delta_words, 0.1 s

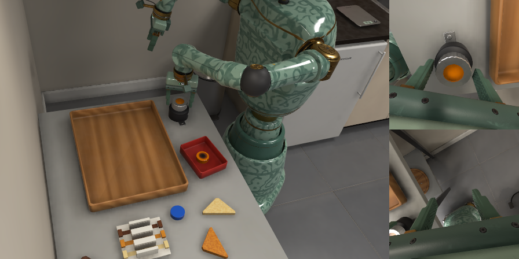R -73 864 1355, -27 96 -3, -11 0 99, 66. L 56 966 1128, 0 100 0, -100 0 4, 74. Base. Camera 1891, 8 70 71, 99 -12 0

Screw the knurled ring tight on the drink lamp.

R right 0 L right 1 down 1 ccw 30
